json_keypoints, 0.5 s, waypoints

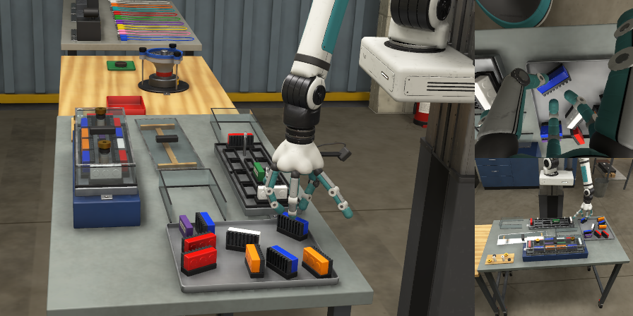R 389 327 919, 0 0 -100, 78 63 0, 39, tips 0 -27 147, 112 -36 129, 16 22 147, -16 22 146, -113 -37 129. Base. Camera 696 1819 1583, -11 -93 -35, -99 10 5
{"arm": {"points": [389.3, 326.7, 1039.1, 366.6, 308.7, 919.0, 412.1, 345.5, 919.2], "thumb": [0.0, -27.5, 146.8], "index": [112.4, -36.2, 129.1], "middle": [15.8, 21.7, 146.5], "ring": [-16.4, 22.1, 146.4], "little": [-112.6, -36.6, 129.0]}, "base": [0.0, 0.0, 0.000]}

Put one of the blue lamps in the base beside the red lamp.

{"arm": {"points": [389.8, 327.0, 1024.5, 367.8, 309.1, 904.5, 411.4, 345.0, 904.5], "thumb": [0.0, -25.5, 146.8], "index": [112.5, -36.2, 129.0], "middle": [14.8, 20.7, 146.5], "ring": [-15.9, 21.5, 146.7], "little": [-112.2, -36.9, 129.3]}, "base": [0.2, 0.0, 0.000]}
